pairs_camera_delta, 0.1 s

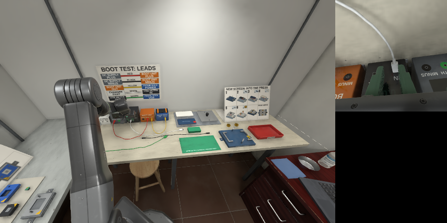R -305 69 928, -2 50 87, -100 2 -4, 25. Base. Camera 666, 0 -80 -60

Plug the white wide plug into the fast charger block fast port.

position x=+30 y=-5 z=-17 rotation rx=-0.1 ry=+5.5 rz=+4.1 | base forward=+0 left=+0 turn_left=+0.0
